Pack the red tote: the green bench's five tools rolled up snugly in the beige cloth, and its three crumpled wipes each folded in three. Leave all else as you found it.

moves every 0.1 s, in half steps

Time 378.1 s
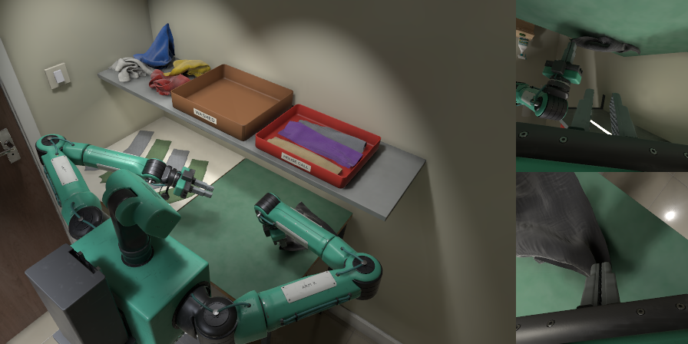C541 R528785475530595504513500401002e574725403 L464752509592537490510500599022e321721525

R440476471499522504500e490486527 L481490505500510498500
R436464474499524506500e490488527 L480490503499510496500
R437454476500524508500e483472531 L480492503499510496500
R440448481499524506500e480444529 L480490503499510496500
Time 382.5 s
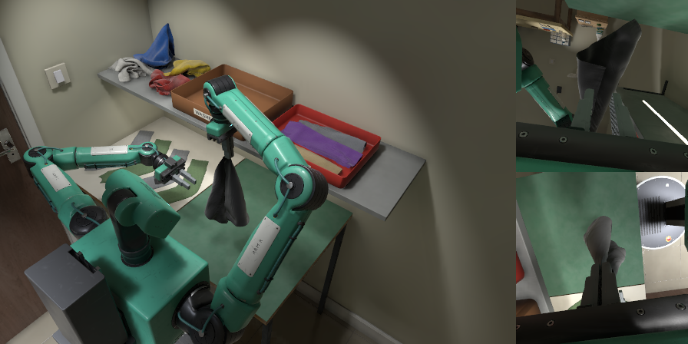C541 R482691484511599492439500421002e527654412 L447743508580517443558500582022e312729518

hold
hold
hold
hold
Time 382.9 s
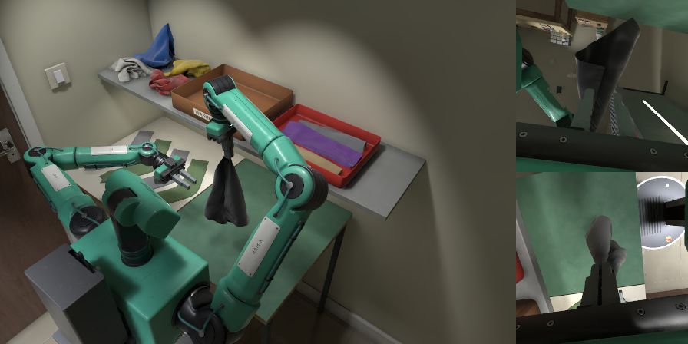C541 R482691484511599492439500421002e527654412 L447743508580517443558500582022e312729518

hold
hold
hold
hold
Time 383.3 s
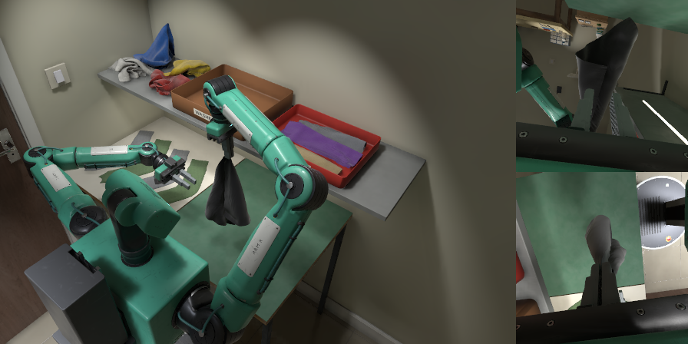C541 R482691484511599492439500421002e527654412 L447743508580517443558500582022e312729518

hold
hold
hold
hold
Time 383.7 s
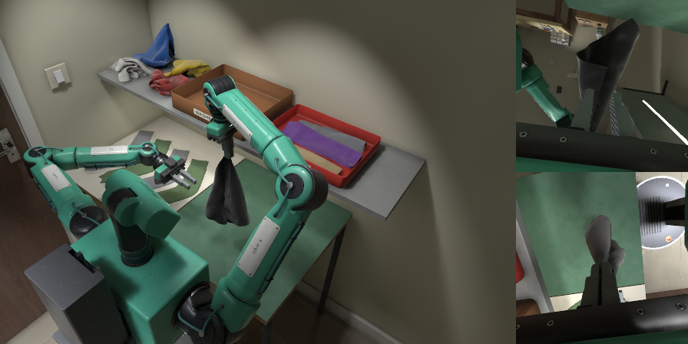C541 R482691484511599492439500421002e527654412 L447743508580517443558500582022e312729518

hold
hold
hold
hold
R501498498500494500500 L501500496
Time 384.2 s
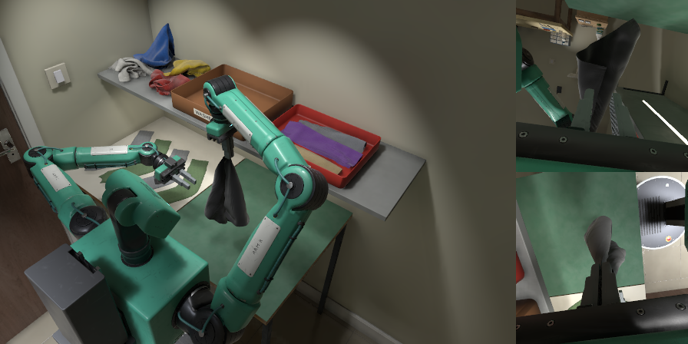C541 R482691484511599492439500421002e527654412 L447743508580517443558500582022e312729518

R502498500500488500500 L503500493
R502500500500484500500 L504502493
R502500500500482498500 L504502493
R504498499500482498500e493494497 L504500491
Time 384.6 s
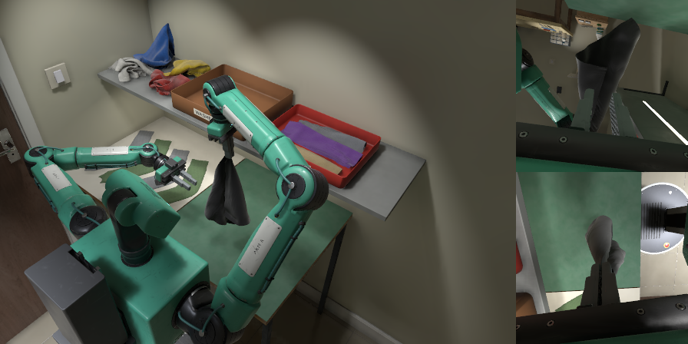C541 R482691485512599493449500414002e528655413 L447743507580517443558500582022e312729519

R502498500502482500500e489486488 L504500491
R501498498502480500500 L504502491
R504498499500478500500 L506502490500502500500
R506500501500476500500 L506502492
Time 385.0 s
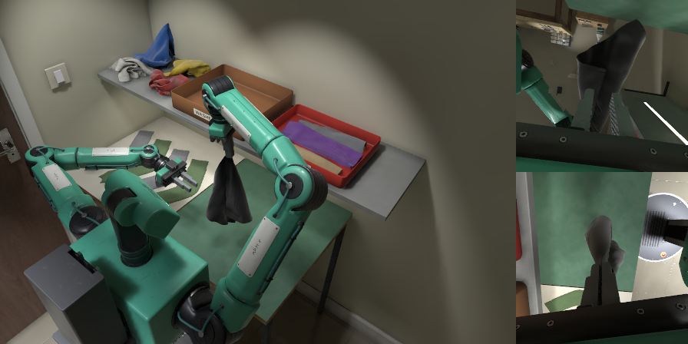C541 R483691485513599495462501407002e527654412 L448744505580517443558500581022e313729519

R504498501500476500500e503504503 L506502492
R502498500500476498500 L505502488
R502498500501474498500 L503502487
R504498501502474500500 L505502488
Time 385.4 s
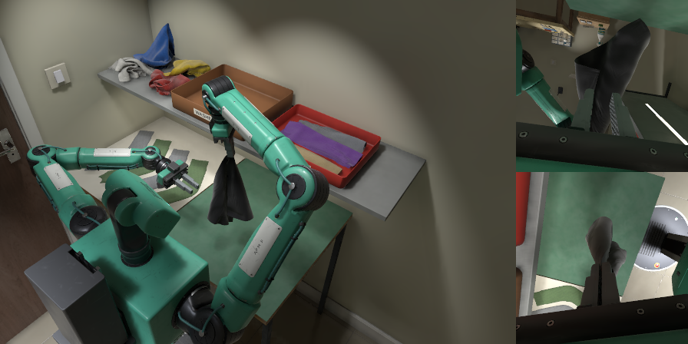C541 R483691486515599498481501402002e528655412 L449745504580517442558500581022e314729520

R504498501500474500500e501500498 L508502490
R504500501500474500500e492490492 L506502490
R502498500500474498500 L504502489502502500500
R502498500501472498500 L505502488
